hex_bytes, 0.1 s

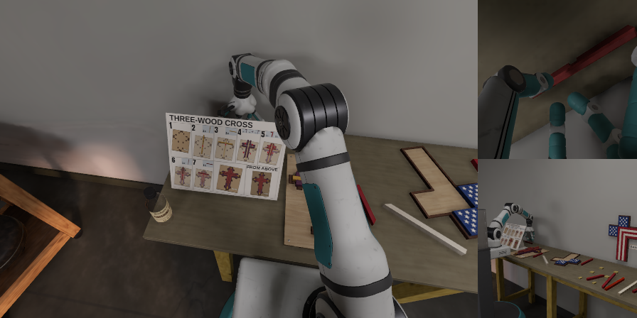R 13 651 665, 0 100 0, 21 0 98, 23, tips 0 -20 147, 111 -36 131, 12 16 147, -11 16 146, -113 -36 129. Base. Camera 705, 0 80 60, 100 0 0

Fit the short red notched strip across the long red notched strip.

7FD7FC812800800800D9F800800800800800800800800800800800800800800800800800800
